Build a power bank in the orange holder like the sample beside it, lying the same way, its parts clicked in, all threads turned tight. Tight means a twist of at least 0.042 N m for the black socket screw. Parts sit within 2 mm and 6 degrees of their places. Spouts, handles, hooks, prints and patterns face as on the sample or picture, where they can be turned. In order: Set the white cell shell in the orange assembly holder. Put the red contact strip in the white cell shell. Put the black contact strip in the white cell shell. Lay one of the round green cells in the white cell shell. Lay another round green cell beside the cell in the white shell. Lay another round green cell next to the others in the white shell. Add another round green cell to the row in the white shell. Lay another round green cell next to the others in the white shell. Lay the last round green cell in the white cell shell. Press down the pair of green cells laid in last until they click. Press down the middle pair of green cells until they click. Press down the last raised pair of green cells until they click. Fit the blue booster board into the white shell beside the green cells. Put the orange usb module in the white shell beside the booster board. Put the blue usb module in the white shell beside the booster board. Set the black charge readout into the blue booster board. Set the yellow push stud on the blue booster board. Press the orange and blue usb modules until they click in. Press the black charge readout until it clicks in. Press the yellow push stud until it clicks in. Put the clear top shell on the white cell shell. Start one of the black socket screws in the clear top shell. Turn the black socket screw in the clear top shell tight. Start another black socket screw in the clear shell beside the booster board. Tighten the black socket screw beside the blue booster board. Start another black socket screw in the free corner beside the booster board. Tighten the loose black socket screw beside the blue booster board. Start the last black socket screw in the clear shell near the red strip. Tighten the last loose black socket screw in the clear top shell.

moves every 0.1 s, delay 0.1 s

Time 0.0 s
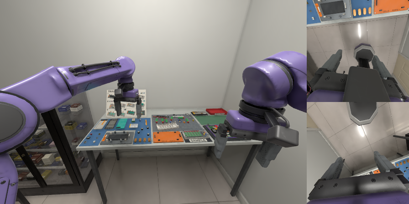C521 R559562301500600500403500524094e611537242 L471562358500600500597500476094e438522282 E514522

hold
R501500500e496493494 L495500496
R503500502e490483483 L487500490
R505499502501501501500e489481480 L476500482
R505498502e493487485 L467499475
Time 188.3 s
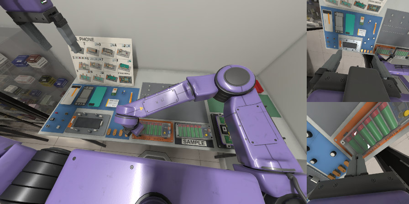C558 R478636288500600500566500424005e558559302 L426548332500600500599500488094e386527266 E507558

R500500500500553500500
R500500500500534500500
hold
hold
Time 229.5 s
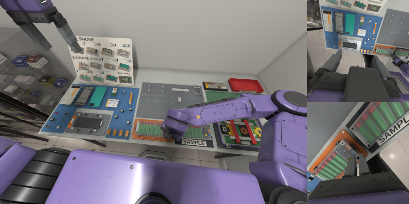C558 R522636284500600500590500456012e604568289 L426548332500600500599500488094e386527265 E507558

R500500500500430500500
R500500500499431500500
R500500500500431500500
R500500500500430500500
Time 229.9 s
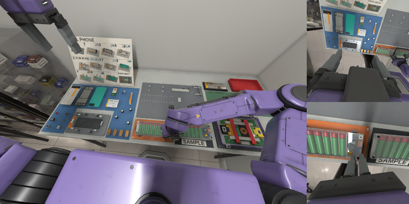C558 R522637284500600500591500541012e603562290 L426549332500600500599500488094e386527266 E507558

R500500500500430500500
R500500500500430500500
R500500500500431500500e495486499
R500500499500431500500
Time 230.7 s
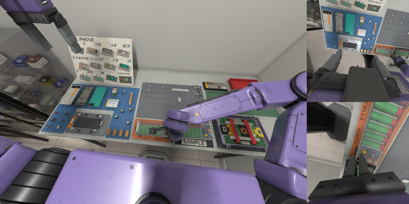C558 R522636284500600500444500583012e599549289 L426549332500600500599500488094e386527266 E507558

R500500500500431500500
R500499500500431500500e495490498
R500500500500431499500
R500500500500430499500
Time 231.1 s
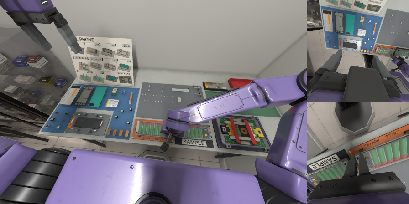C558 R522636284500600500401500510012e597545288 L426549332500600500599500488094e386527266 E507558

R500500500500430500500
R500500500500431500500
R500500500500438500500
R500500500500447500500
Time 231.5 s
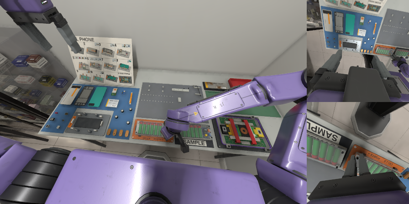C558 R522636284500600500428500431012e595541287 L426549332500600500599500488094e386527266 E507558

R500500500500466500500
hold
hold
hold
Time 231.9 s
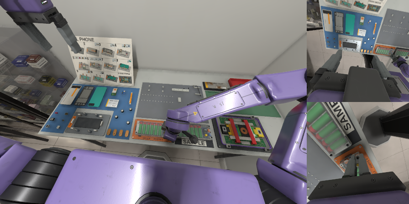C558 R522636284500600500460500408012e594539287 L426549332500600500599500488094e386527266 E507558

R500499500500515500488
R500499500500531500500
R500500500500549500500
R500500500500560500500
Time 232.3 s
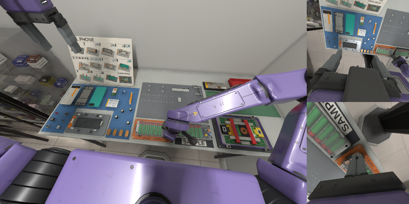C558 R522636284500600500440500420005e595540287 L426549332500600500599500488094e386527265 E507558

R500500500500567500500
R500500500500569500500
R500500499499570500500
R500500499500570500500e508517503
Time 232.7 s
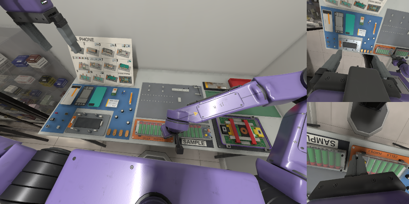C558 R522636284500600500401500490005e596544288 L426549332500600500599500488094e386527265 E507558

R500500499500570501500
R500500499500570501500
R499500499500570501500
R499500499500569500500
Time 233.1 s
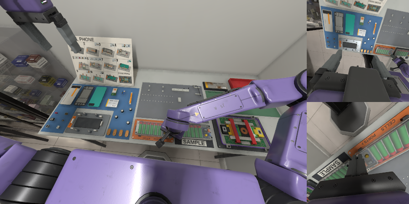C558 R522636284500600500429500570005e599550289 L426548332500600500599500488094e386527265 E507558

R499500500500569500500
R499500500500570501500
R499500500500570501500
R499500500500570501500
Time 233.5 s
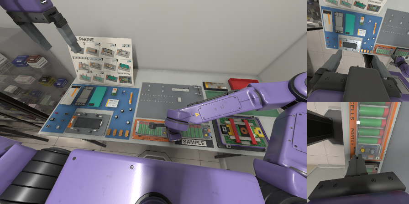C558 R522636284501600500497500600005e600554289 L426548332500600500599500488094e386527265 E507558

R499500500500569500500
R499500500500569500500
R499500500500569500500
R499500500500570500500
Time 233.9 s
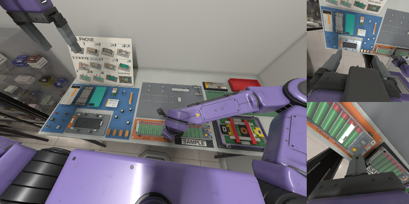C558 R522636284500600500581500558005e603561290 L426548332500600500599500488094e386527265 E507558

R499500500500570500500
R499500500500570500500
R500500500500570500500e503524499
R500500500500570500500
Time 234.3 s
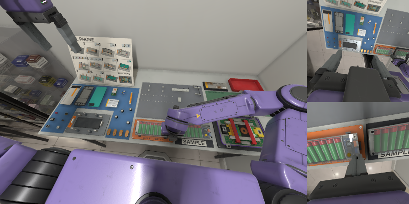C558 R522636284500600500597500474005e604568290 L426548332500600500599500488094e386527266 E507558

R500500500500569500500
R500500500500568500500
R500500500500562500500
R500500500500553500500
